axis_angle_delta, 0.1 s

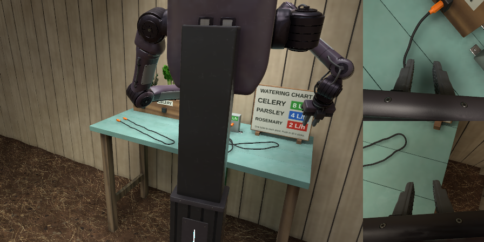R 385 -358 1020, 52 9 -85, 18 -98 0, 28. L 570 222 925, 43 29 -86, 59 -81 2, 28. Base. Camera -768 -128 1394, 90 27 -35, 30 -95 3

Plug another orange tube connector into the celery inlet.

right position: 0.0 0.0 0.0
left position: -1.6 -0.9 -0.2; rotation: -0.02 0.01 1.00 9.0
base: 0.0 0.0 0.0
